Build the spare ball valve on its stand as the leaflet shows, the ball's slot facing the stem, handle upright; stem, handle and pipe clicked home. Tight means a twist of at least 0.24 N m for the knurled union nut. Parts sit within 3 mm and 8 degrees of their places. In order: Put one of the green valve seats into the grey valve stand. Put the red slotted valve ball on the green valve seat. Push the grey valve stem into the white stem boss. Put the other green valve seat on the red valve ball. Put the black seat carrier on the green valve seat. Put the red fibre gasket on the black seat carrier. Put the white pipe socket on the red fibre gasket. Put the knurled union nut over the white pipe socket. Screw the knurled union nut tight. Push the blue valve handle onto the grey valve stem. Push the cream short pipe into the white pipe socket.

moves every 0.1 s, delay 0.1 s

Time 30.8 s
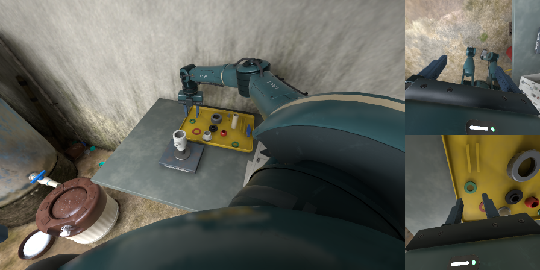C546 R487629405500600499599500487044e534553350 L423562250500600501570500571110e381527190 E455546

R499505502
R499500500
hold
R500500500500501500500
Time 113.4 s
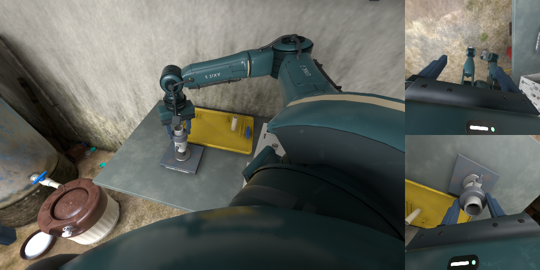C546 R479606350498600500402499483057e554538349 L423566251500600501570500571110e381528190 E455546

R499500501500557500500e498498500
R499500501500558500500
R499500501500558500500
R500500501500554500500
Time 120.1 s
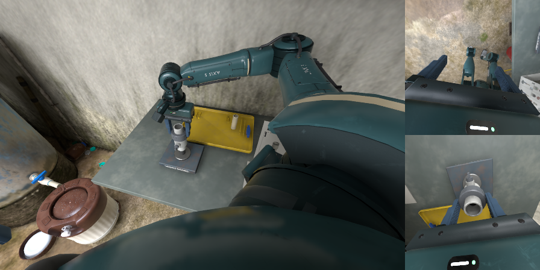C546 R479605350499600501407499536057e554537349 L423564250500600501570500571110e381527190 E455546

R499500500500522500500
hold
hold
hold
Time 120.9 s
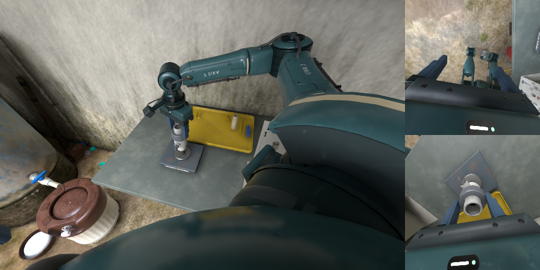C546 R479604350500600502425499566057e553536349 L423563250500600501570500571110e381526190 E455546

hold
hold
R499500500500501500511
hold
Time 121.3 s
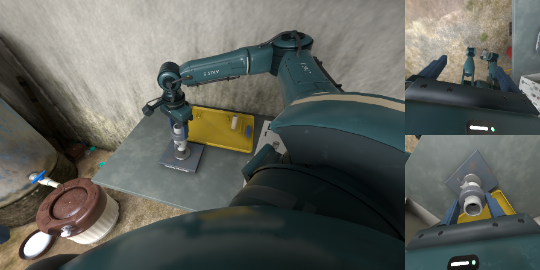C546 R479604350500600502426499568057e553536349 L423563250500600501570500571110e381526190 E455546

hold
hold
hold
hold
R500484500
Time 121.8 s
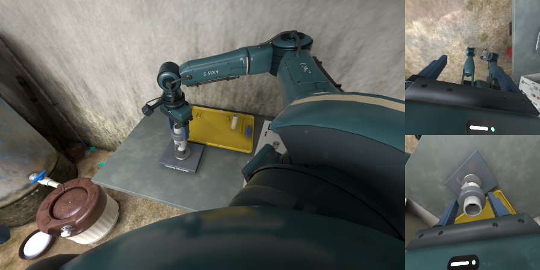C546 R479604350500600502427499568068e553536349 L423563250500600501570500571110e381526190 E455546

R500468500
R501459500
R504462500
R513472504501498499500
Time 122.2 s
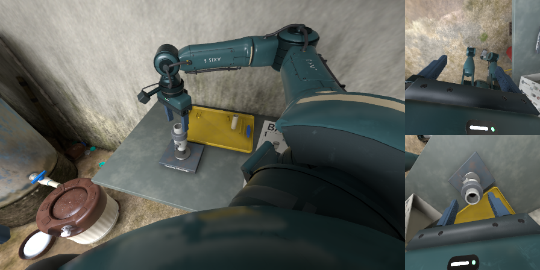C546 R479590350500600502427499568068e555532349 L423563250500600501570499571110e381526190 E455546

R525486509502497499500
R540501515503494499500
R551512520505492499500
R557521521506490497500
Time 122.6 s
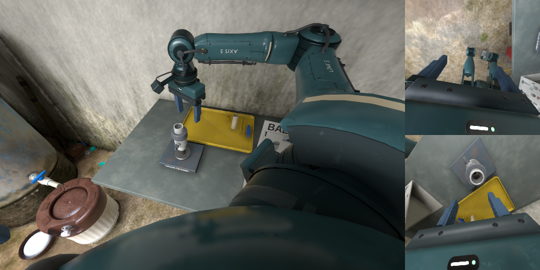C546 R494588356500600506422496562068e569534344 L423563250500600501570499571110e381526190 E455546

R558525522507489497500
R558527523507488496500
R558529523508487496500
R557530523508487495500
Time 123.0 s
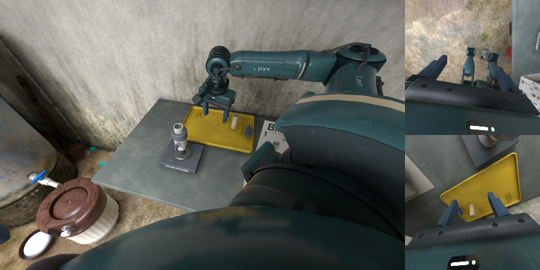C546 R519599366503599517412495547068e588540333 L423563250500600501570499571110e381526190 E455546

R557531522507487495500
R556533523507488495500e527509469 Le500500500
R554535523507489495500
R549535523506490496500
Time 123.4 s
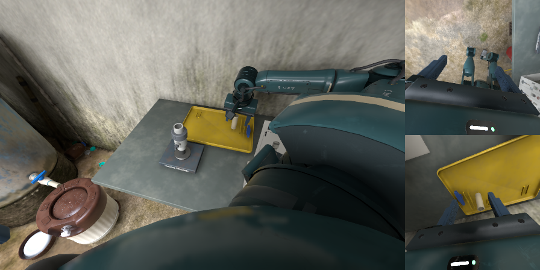C546 R542613376506596528405497530068e600543320 L423563250500600501570499571110e381526190 E455546

R544535521505492496500
R531531517504495497500
R517525512502497498500
R506514506
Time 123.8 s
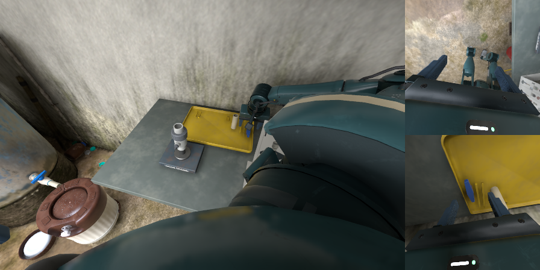C546 R556626383507594533402500522068e602542318 L423563250500600501570499571110e381526190 E455546

R502505502
hold
hold
R500500500500500500464
hold
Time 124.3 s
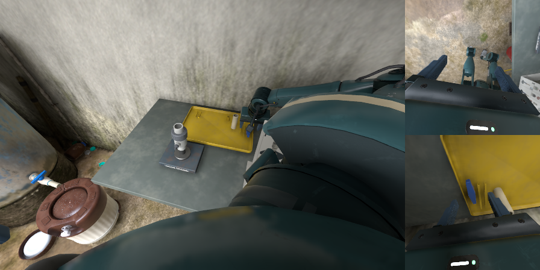C546 R556628383507594533402500522068e601542319 L423563250500600501570500571110e381526190 E455546

hold
hold
hold
hold
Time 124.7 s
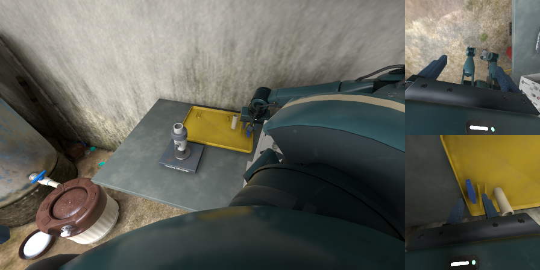C546 R556628383507594533402500522033e602542319 L423563250500600501570500571110e381526190 E455546

hold
hold
R500508503
R502516505
R502518506
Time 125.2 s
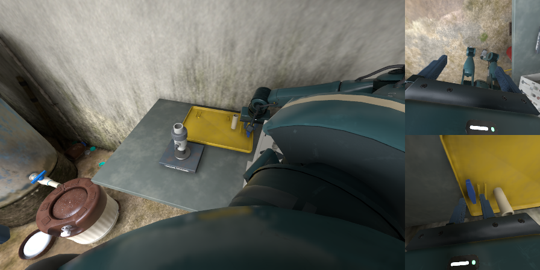C545 R556630384507594533402500522032e600542321 L423563251500600501570499571110e381526190 E455546

R502514504
R500507502
R501503500
hold
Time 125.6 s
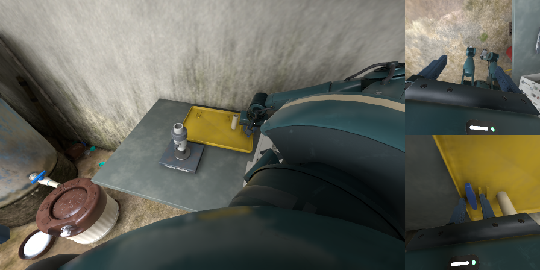C546 R557634386507594533402500522032e598542322 L423563250500600501570500571110e381526190 E455546

hold
R500500500500500500468
hold
hold
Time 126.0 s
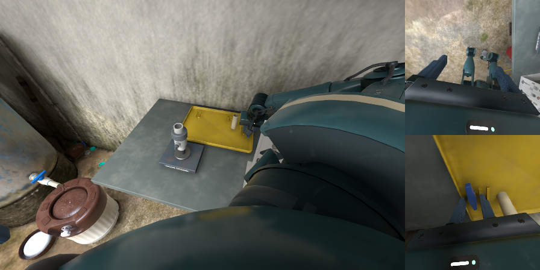C546 R557635386507594533402500522026e598542322 L423563250500600501570500571110e381526190 E455546

hold
hold
hold
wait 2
R498484500500497499500
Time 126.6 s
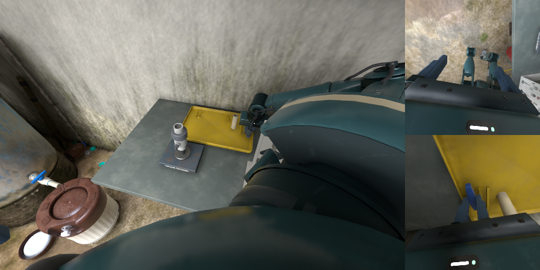C546 R557635385507594533402500522018e598542323 L423563250500600501570500571110e381526190 E455546

R496466498500493498500e511502485
R489451493499484495500e513503482
R480446488498474491500e508503488
R470449482497467487500e502499498
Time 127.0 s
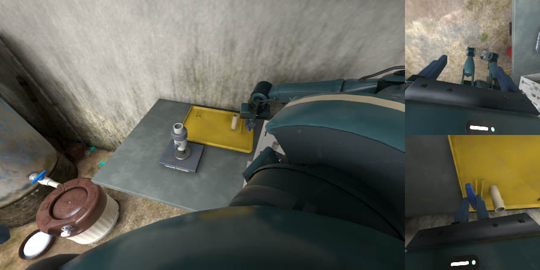C546 R552617383506594534400507500018e603543316 L423563251500600501570500571110e381526190 E455546

R464456478497463486500e496498506
R461466475496461485500e492497513
R461474474496460486500e487497517
R460481473496460486500e485498519
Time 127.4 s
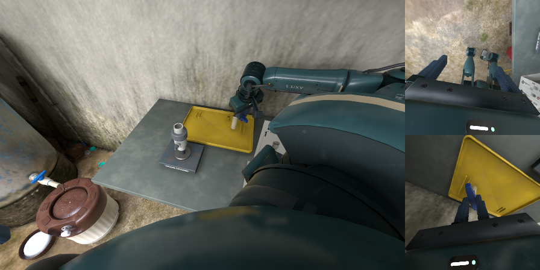C546 R537602373507594533419525448018e600542320 L423563250500600501570500571110e381526190 E455546

R461485473497461486500
R462488472497460486500
R464491472498461485500
R465494472501462483500
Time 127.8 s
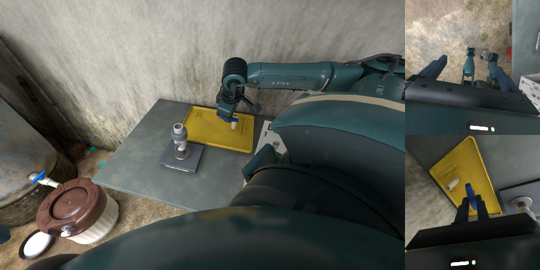C546 R521596361507594534466535412018e592541330 L423563250500600501570500571110e381526190 E455546

R466496474505464482500
R467498475509465480500
R468500474511467479500
R470502473512469476500e431497531
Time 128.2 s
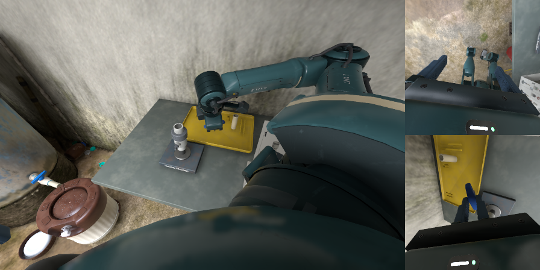C546 R508595350512586550524546415018e573539343 L423563250500600501570500571110e381526190 E455546

R471503473513471475500e419494527
R473505475513475475500e412492519
R475507475512479476500e407487508
R477510475511481475500e400480495
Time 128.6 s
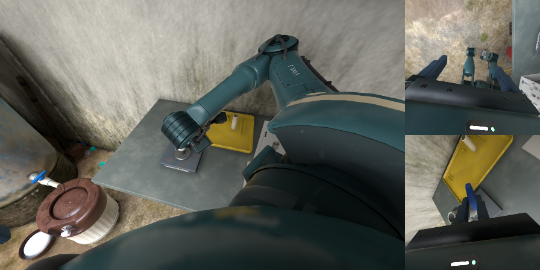C546 R497598339518569570568543441018e537536351 L423564250500600501570500571110e381526190 E455546

R479512476511483475500e400481481
R480514476511485475500e403487468
R479521476510487474500e409503456
R477529477510488473500e419518449
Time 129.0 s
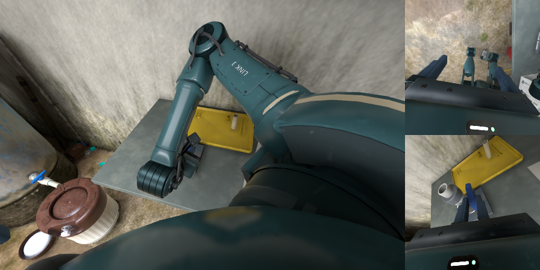C546 R488604330523548585591521464018e497532339 L423563251500600501570500571110e381526190 E455546

R479527488508491478500e444518457
R482518502505494485500e469506472
R489509507501497492500e486498485
hold
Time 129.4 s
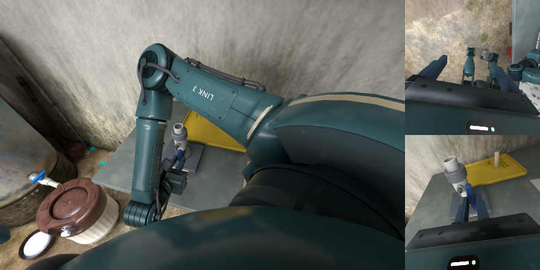C546 R481612328525534591596501474018e481536325 L423563250500600501570500571110e381526190 E455546

R499501500
hold
hold
R500500500501500500500
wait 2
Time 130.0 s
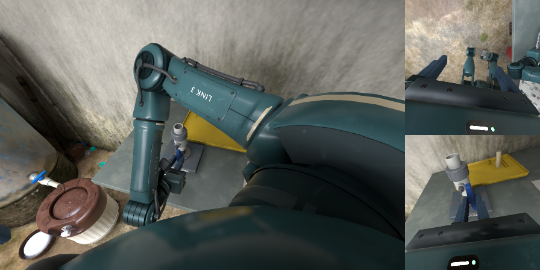C546 R481612328524534591597500474018e480536325 L423564250500600501570500571110e381526190 E455546

R491500504
R483500509
R483500510
R490500508
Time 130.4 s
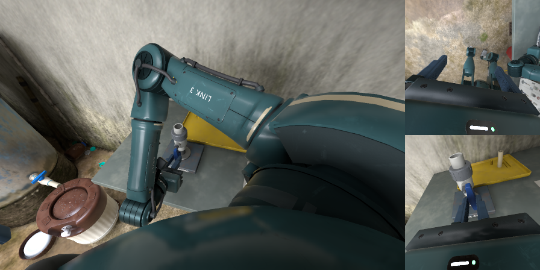C546 R476612330525534591596500474018e480535325 L423564250500600501570500571110e381526190 E455546

R496500507
R500500508
R503500510
R504500511
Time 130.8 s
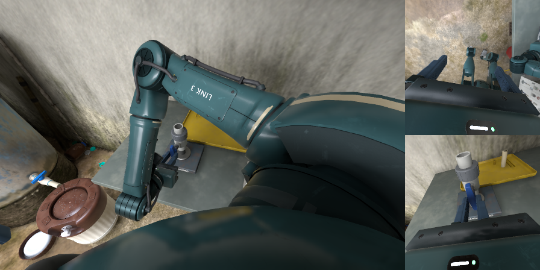C546 R475612334524534591597500474018e481534326 L423564250500600501570499571110e381526190 E455546

R503500507
R501499503500500500500
hold
hold
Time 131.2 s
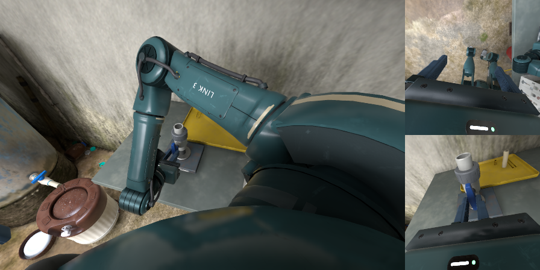C545 R476612336523535591597500475018e482533327 L423564251500600501570499571110e381526190 E455546

R502500505
R503501508
R503502510
R504502512
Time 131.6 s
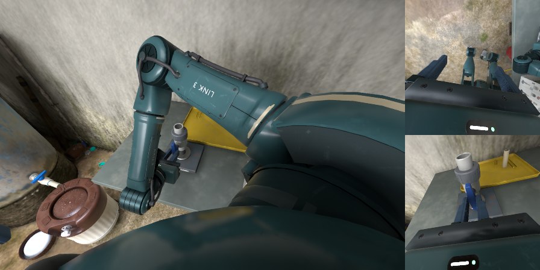C545 R476612336523535591597501475018e483533327 L423564251500600501570499571110e381526190 E455546

R504502513
hold
hold
R503501506
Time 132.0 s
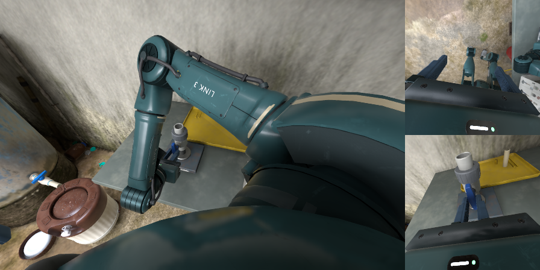C545 R476613337523535591597501475018e483533328 L423564251500600501570499571110e381527190 E455546

R501500501
R501500499
R500499498
hold
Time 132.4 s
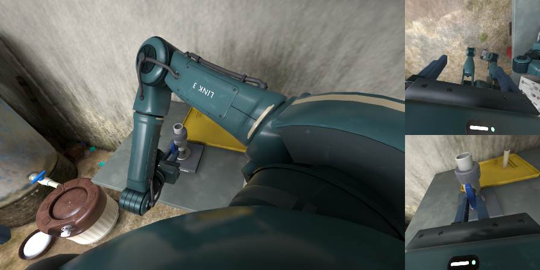C546 R475612336523534591597501475018e482533326 L423564250500600501570500571110e381526190 E455546

hold
R501499498501501500512
hold
R500500498500500500500
hold
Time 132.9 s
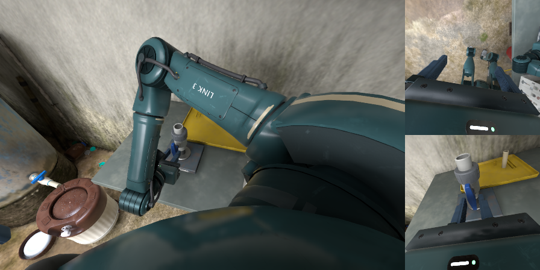C546 R476612335524534591597501474030e482534326 L423564250500600501570499571110e381526190 E455546

hold
hold
R496501485497500501510
R494501470493500502500
R500500466489500503500
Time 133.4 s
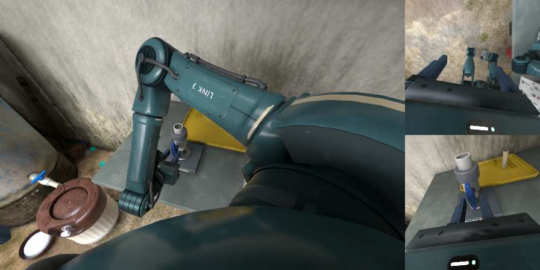C546 R474613331523537590597501475037e481534325 L423564250500600501570500571110e381526189 E455546

R510499475485500505500
R522498492478501507500
R530498507473501508500
R532498516471501508500e578464543
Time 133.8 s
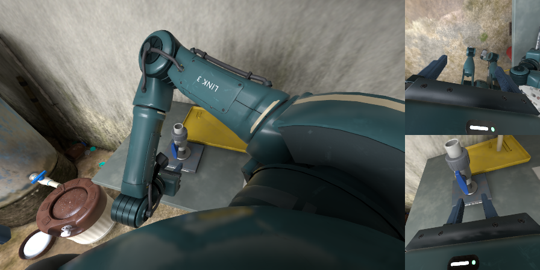C546 R480612324520560577597502474040e494526335 L423564250500600501570499571110e382526190 E455546

R529499518470501508500e594468537
R527499518470501508500e607478528
R526499520470502508500
R526499521471502508500
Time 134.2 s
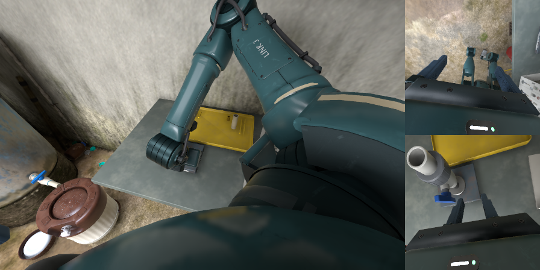C546 R492611331512589544596501472040e536517347 L423563250500600501570499571110e381526190 E455546

R527498526473502508500
R531496533475502507500e599536479
R535496540478502506500e583548473
R540497548487502504500e560545473
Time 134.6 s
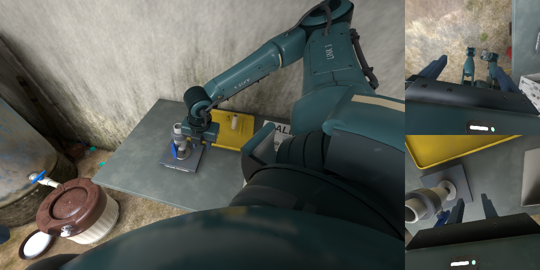C546 R504610343502600507595501468040e576530340 L423563250500600501570499571110e381526190 E455546

R543497554496502501500e539533478
R543498557500502499500e523520483
R542499558501502498500
R541500560501503498500
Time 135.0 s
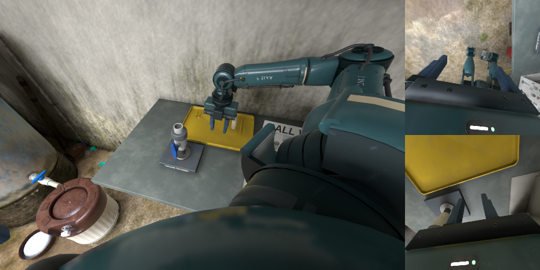C546 R521608365498600499594501465040e589540333 L423563250500600501570499571110e381526190 E455546

R540503558
R536507556501502499500
R531511549
R521515535e486498511 Le499500500
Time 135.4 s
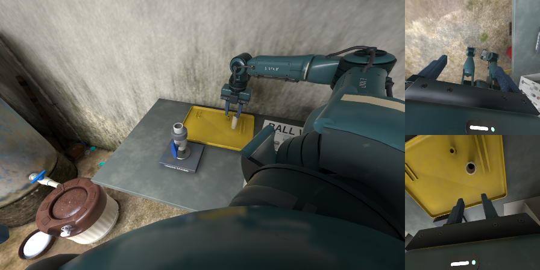C546 R537610389499600499592501462040e586538335 L423563250500600501570499571110e381526190 E455546

R511516521e489501509
R504512508
hold
R500500500
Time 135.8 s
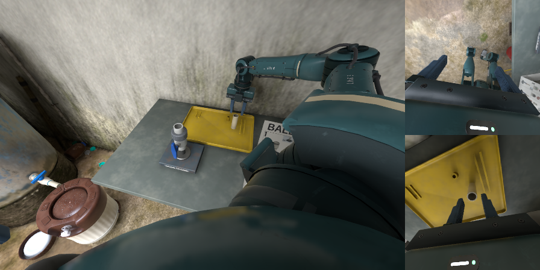C546 R541616396500600500593500462040e583539337 L423563250500600501570500571110e381527190 E455546

hold
hold
hold
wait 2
R499511500
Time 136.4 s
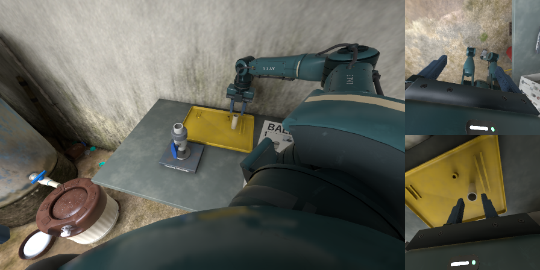C546 R541616396500600500593500462040e583539337 L423563250500600501570500571110e381527190 E455546

R498522500
R498525499
R499521500
R500512500
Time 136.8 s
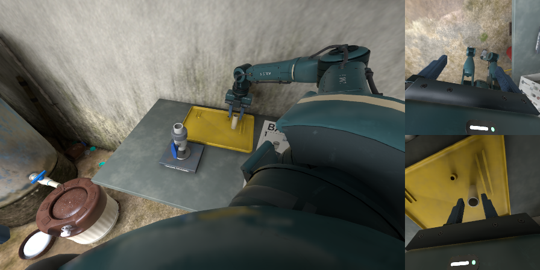C546 R540624396500600500593500462040e580540339 L423563250500600501570500571110e381527190 E455546

hold
hold
hold
R500500500500501500460
hold
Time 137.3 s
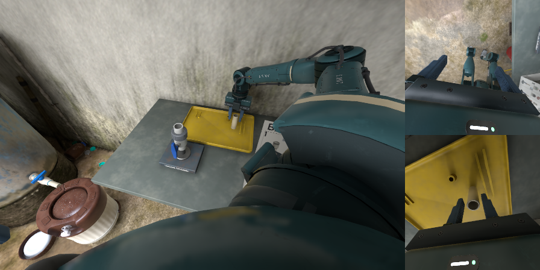C546 R540625396500600500592500462040e580540339 L423563250500600501570500571110e381527190 E455546

hold
hold
hold
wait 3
R496484497
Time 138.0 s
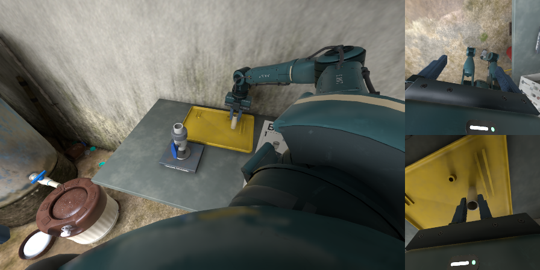C546 R540625396500600500592500461025e580540339 L423563250500600501570500571110e381527190 E455546

R490468492
R478456484
R467454476
R459454470
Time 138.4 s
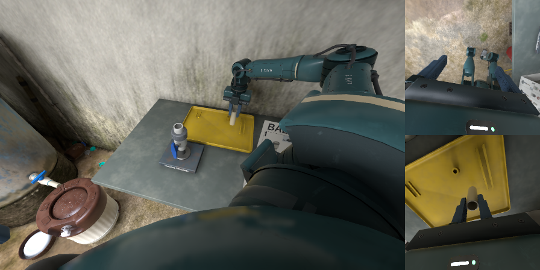C546 R534612391500600501592501461025e583539337 L423563250500600501570500571110e381527190 E455546

R456456467
R454458466
R453460466
R451462465e478482512
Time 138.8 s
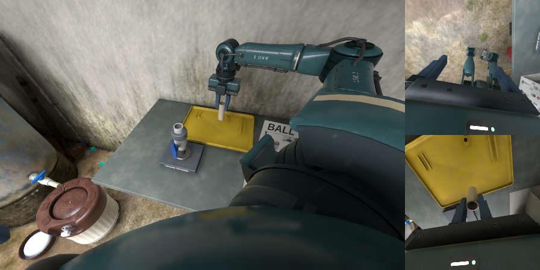C546 R516594378500600500592500461025e579535339 L423563250500600501570500571110e381527190 E455546

R451464464500499500500e473478513
R450465463e468476513
R450468463
R453474466
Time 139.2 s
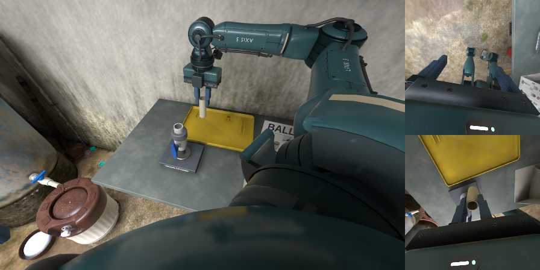C546 R495579362500600501593500462025e566526344 L423563250500600501570500571110e381527190 E455546

R459482470
R470495478
R482505487
R492507494
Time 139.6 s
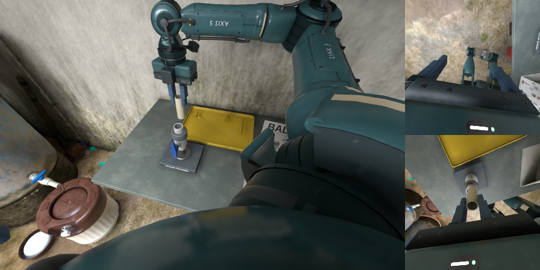C546 R480573351500600500593500462025e555521347 L423563250500600501570500571110e381526190 E455546

hold
hold
hold
hold
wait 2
